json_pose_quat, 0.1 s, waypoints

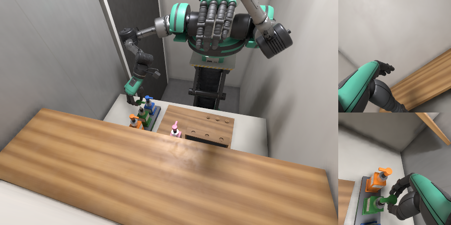R 480 -320 217, -4 0 -100, 87 -49 -3, 19, tips 14 29 124, 23 62 126, 6 63 126, -10 43 56, -22 41 51. L 583 2 624, 49 0 -87, -87 0 -49, 96, tips 15 12 123, 21 -106 124, 4 -106 125, -13 -107 122, -28 -104 102. Base. Camera 980 46 855, -57 -23 -78, -28 96 -8
{"right": {"position": [0.480, -0.320, 0.217], "rotation": [0.009, -0.864, -0.503, 0.016], "gripper": 0.019, "thumb": [0.014, 0.029, 0.124], "index": [0.023, 0.062, 0.126], "middle": [0.006, 0.063, 0.126], "ring": [-0.010, 0.043, 0.056], "little": [-0.022, 0.041, 0.051]}, "left": {"position": [0.583, 0.002, 0.624], "rotation": [0.181, -0.685, 0.682, -0.181], "gripper": 0.096, "thumb": [0.015, 0.012, 0.123], "index": [0.021, -0.106, 0.124], "middle": [0.004, -0.106, 0.125], "ring": [-0.013, -0.107, 0.122], "little": [-0.028, -0.104, 0.102]}, "base": [0.000, 0.000, 0.000]}

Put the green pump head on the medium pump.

{"right": {"position": [0.481, -0.318, 0.212], "rotation": [0.004, -0.869, -0.495, 0.017], "gripper": 0.005, "thumb": [0.014, 0.037, 0.122], "index": [0.023, 0.058, 0.124], "middle": [0.006, 0.059, 0.124], "little": [-0.021, 0.041, 0.052]}, "left": {"rotation": [0.180, -0.685, 0.683, -0.180]}, "base": [0.000, 0.000, -0.001]}
